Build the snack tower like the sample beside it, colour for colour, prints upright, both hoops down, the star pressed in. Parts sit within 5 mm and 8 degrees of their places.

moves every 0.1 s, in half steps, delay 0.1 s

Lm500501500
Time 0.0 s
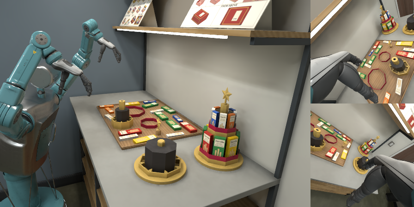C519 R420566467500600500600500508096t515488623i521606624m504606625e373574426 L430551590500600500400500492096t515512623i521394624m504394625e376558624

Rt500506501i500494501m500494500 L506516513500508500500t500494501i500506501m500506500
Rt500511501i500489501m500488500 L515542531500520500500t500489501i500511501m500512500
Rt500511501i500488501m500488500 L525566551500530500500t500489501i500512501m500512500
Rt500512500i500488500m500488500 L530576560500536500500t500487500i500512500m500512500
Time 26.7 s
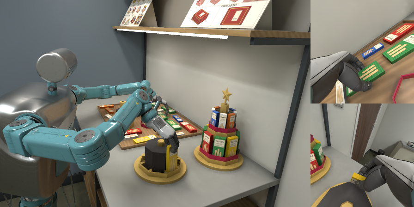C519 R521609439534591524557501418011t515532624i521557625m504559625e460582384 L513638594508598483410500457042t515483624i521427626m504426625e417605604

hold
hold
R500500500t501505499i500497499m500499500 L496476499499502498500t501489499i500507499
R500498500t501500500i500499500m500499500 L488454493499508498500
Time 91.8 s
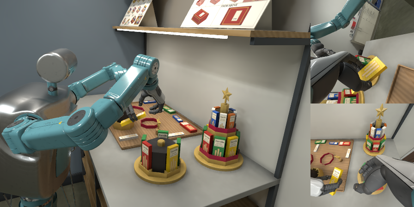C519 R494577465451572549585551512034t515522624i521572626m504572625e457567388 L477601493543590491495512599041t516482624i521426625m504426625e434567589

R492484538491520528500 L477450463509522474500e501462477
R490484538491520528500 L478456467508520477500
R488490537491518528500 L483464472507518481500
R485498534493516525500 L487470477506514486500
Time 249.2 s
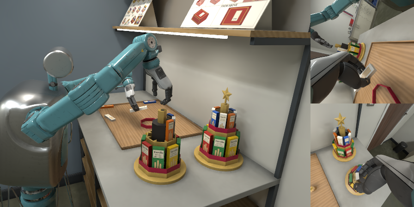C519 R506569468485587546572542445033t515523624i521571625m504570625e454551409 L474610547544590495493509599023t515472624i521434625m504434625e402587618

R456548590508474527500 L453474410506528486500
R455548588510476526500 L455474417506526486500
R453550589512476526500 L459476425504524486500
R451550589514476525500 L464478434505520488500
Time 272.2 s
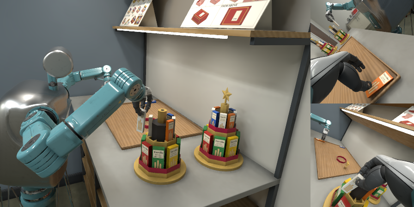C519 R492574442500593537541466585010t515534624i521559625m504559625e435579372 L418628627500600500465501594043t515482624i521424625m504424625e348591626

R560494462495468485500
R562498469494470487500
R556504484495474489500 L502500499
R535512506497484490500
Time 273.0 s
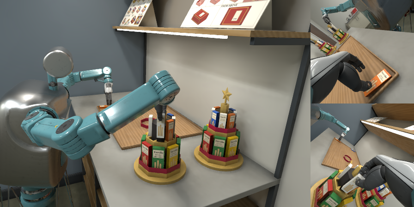C519 R508576436502594533507467594010t515534624i521559625m504559625e450574385 L417630627500600500465500594043t515482624i521424625m504424625e348591626

R500500500
hold
hold
L493508506496500499500
L489514514491500497500
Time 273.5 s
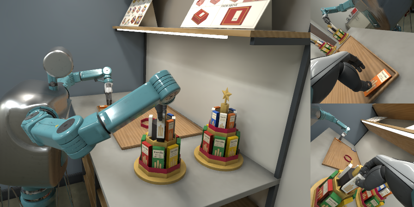C519 R508576436502594533507467594010t515534624i521559625m504559625e450574385 L417630627500600500465501594043t515482624i521424625m504424625e348591626

L489522514491500497500
L494524508493500498500
L499518498
L504508493
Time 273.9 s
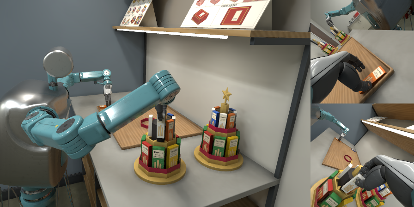C519 R508576436502594533507467594010t515534624i521559625m504559625e450574385 L416635629502600494465507593043t515482624i521424625m504424625e347591626

L507502481
L509502474
L509502474
L507500481
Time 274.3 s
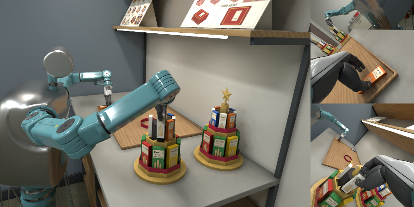C519 R508576436502594533507467594010t515534624i521559625m504559625e450574385 L417635625502600494465506594044t515483624i521424625m504424625e347591626

L503492491
L500482500
L498478513507500502500
L498480521514500504500
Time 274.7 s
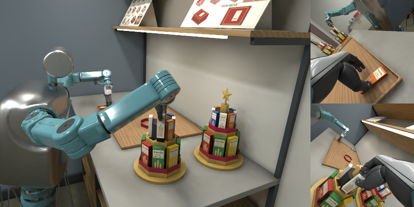C519 R508576436502594533507467594010t515534624i521559625m504559625e450574385 L418633624502600494465506594043t515482624i521424625m504424625e347591626

L499488517
L500496506
hold
hold
R501504510498500501500t500510497i499493497m501497499 L500518500
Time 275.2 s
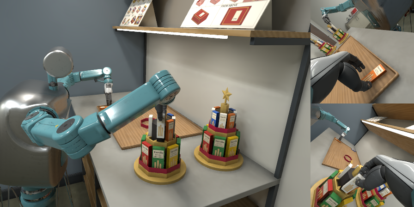C519 R508576436502594533507467594010t515534624i521559625m504559625e450574385 L417631627500600500465500594043t515482624i521424625m504424625e348591626

R502510520494500502500 L500534500500502500500
R502516520 L500538500
R501516510 L499530498
R501510502 L499516498
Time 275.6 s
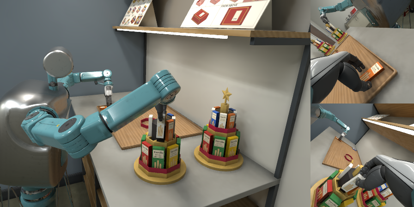C519 R509578439501595530507470595009t515534624i521558624m505559625e451574386 L418636627500600500466500594043t515482624i521424625m504424625e348591626

hold
hold
hold
hold
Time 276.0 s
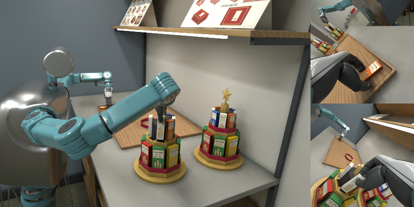C519 R509579440502595530507469595009t515534624i521558624m505559625e450575386 L417638627500600500466500594043t515482624i521424625m504424625e347591626

R499502502495504497500 Lt500495500i500505500m500505500
R499502504493506496500
R499502502 Lt500495500m500505500
R500506500499502498500 Lt500496500i500505500m500505500
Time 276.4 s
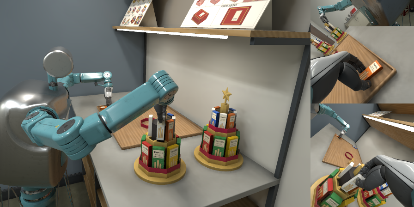C519 R509580440504596527509473596009t514534624i521558624m505559625e450575385 L417638627500600500466500594035t515478624i521428625m504429625e347591626

R500512500t501510497i500495499 Lt500496500m500505500
R500516500 Lt500496500i500504500m500505500
R500512500 Lt500496500i500505500m500505500
Lt499500500m499500500
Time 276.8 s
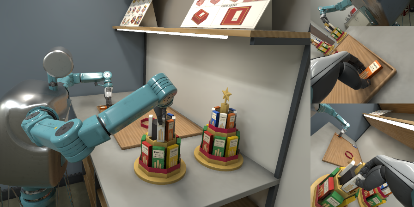C519 R509582440505596527509472596010t515534624i521559625m505559625e449576384 L417638627500600500466500594027t515475625i521432625m504434625e347591626

Lt500501500i500505500
Lt500496499i500501499m500502499
Lt501491498i499502499m500503499
R500504500 Lt501486497i499504498m500505499
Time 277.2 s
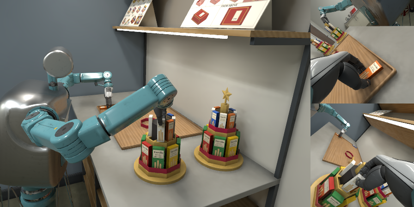C519 R509582440505596527509472596010t515534624i521559625m505559625e449576384 L417638627500600500466500594026t515475625i521435625m504434625e347591626

R502510499501500504500 Lt501488497i499506499m500504499
R501514498
R500514500
R500510500 Lt500491498
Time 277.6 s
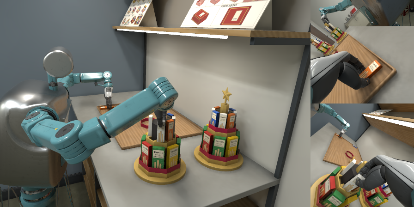C519 R509584440503596528510472596010t515534624i521559625m505559625e449577384 L418638627500600500466500594023t516472624i521434625m504435625e347591626

hold
hold
hold
R499500498t501505499i500497499m500498500 L503474495500498500500
Rt501500500i500499500m500499500 L507448489499494498500
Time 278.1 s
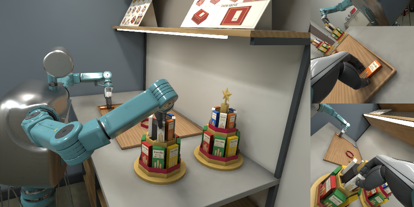C519 R509585440503596528510472596010t515534624i521559625m505559625e449578383 L417638627500600500466500594023t516473624i521435625m504435625e347591626

R499500496t500499500i500501500m500501500 L517438474494482495500
R499500496t500499500i500502500m500502500 L525444459492470494500
R499496496t500498500i500503500m500503500 L531452449489464493500
R500488494t500498500i500503500m500503500 L532456447489464493500
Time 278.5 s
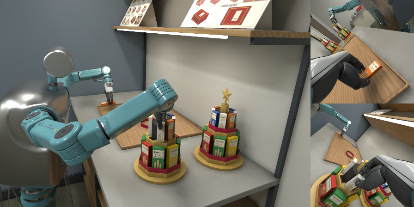C519 R509585439503596528510472596013t515532625i521560625m505561625e449578383 L421627621503600497455504589023t515473624i521435625m504435625e346590625

R499468490500502500500t500492500i500509500m500508500 L534460446488464493500
R497448490501504502500t500492500i500509500m500508500 L534462446488462493500
R493446504504516505500 L532464447486462494500
R489454526507528508500e487484491 L532464447486462494500
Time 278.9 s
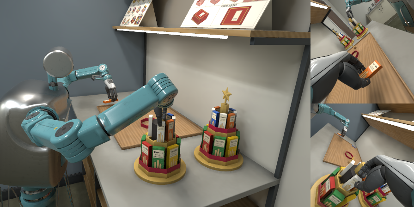C519 R508579437503596528511472595026t515526625i521568625m505568625e449575384 L428618610509599491433513573023t515473624i521435625m504435625e342590624

R487468539508534512500e480490483 L535464448484462494500e495502497
R486480546508536514500e481494485 L534464446484464494500e501504502
R489488547508536514500 L534464446484464496500e509504503
R488490550510536514500 L532464447482464497500
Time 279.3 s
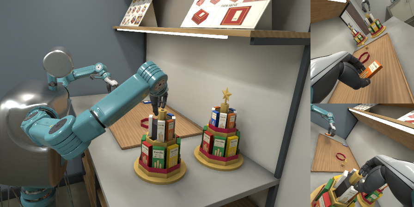C519 R506572445502595532535469589032t515524625i521571625m505570625e446573382 L435611598516597484417522551023t515473624i521435625m504435625e341590624

R486490550511536516500 L532464447482464497500
R486490550509536516500 L534464446483464499500
R488490550509536516500 L534464446481464499500
R488492550509536516500 L535464448479464500500
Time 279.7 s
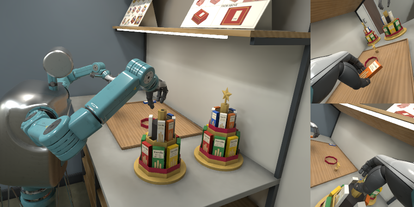C519 R503570455501593538560469574032t515523625i521571625m505570625e444572381 L443603587523595478407528525023t515473624i521435625m504435625e346589625

R488492550509534518500 L534464446479464500500
R488492550509534518500 L534464446479464500500
R488492551508534519500e503470516 L534464446479464500500
R488492551508534519500e504464522 L534464446478466502500
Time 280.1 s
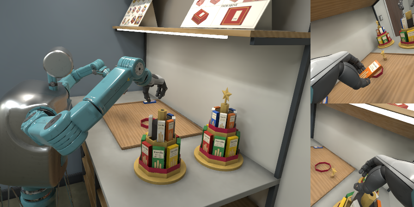C519 R501568466500590543580474555032t515523625i521571625m505570625e444569382 L450595575529591472404529496023t515473624i521435625m504435625e358588628

R488490550508536519500e505462526 L534464446476466503500
R488492550508536521500 L534464446476466503500
R486492550508534521500 L534464446476466503500e594462479
R488492550508534521500 L534464446476468505500t499491498i500506498m500505498
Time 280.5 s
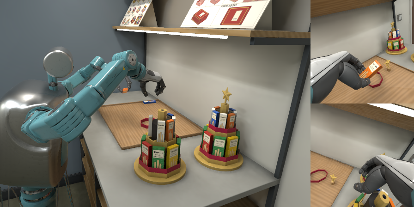C519 R498566477499588548594484531032t515523625i521571625m505570625e446561388 L457587564535587465408525469023t515473624i521435625m504435625e378583626

R488490550508534521500 L534464446476468505500
R488492550507532523500 L532466447476470505500
R488492550507532523500 L530468452478472504500
R486492552507532523500 L527472457481474506500
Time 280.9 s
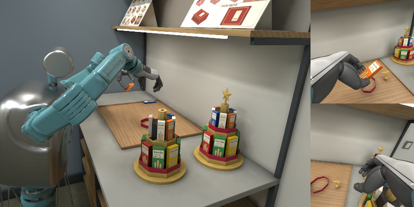C519 R495564488498585553600498507032t515523625i521571625m505570625e448553397 L465580552541582459417514445023t514473624i521435625m503435625e397574619

R486490552507532523500e514470561 L525474459481476506500
R486490550507532523500 L525476464480480504500
R488492550507532523500 L514484477488488501500
R488492550507532523500
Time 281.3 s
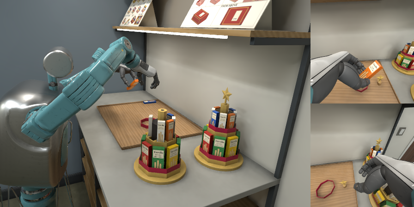C519 R493562499497582558598515484032t515523625i521571625m505570625e450546409 L470574543545577455428502431023t514473624i521435625m503435625e408567610

R486492552507530525500 L500500500
R486492552507530525500
R488492550505530526500
R488492550505528526500
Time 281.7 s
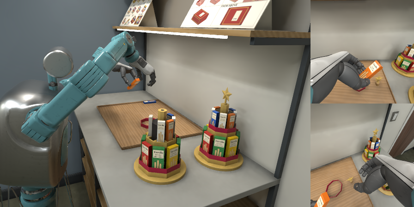C519 R490560510496578563587533464032t515523625i521571625m505570625e451541423 L471573542546577455429501429023t514473624i521435625m503435625e409567609

R486494552505528526500
R484496553505528526500
R482498551505526524500e488490566
R481504549506522521500
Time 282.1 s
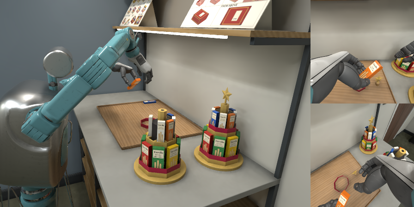C519 R487559520495575566570550449032t515523625i521571625m505570625e450539438 L471573542546577455429501429023t514473624i521435625m503435625e409567609

R477514542505516515500
R475524535502508508500
R483518520
R494508508
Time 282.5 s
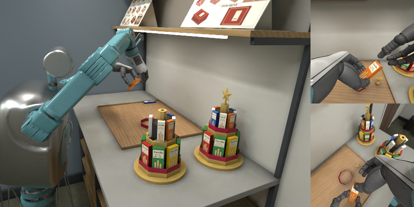C519 R482561530495572569558559443032t515523625i521571625m505570625e449538447 L471573542546577455429501429023t514473624i521435625m503435625e409567609

hold
hold
hold
R492512507501502502500t501506500i500496500m500495500
